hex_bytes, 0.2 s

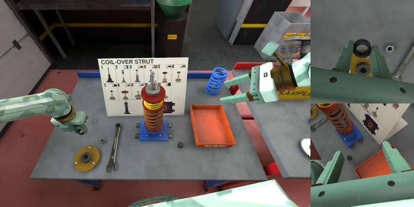R 233 330 297, -64 71 31, 42 -1 91, 70. L -333 561 273, 0 100 0, 100 0 0, 31. Base. Head -10 53. Camera 644, 0 80 60, 100 0 0

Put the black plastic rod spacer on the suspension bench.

8008008008008008005D17F27A29AE800800800CFE800800800800800
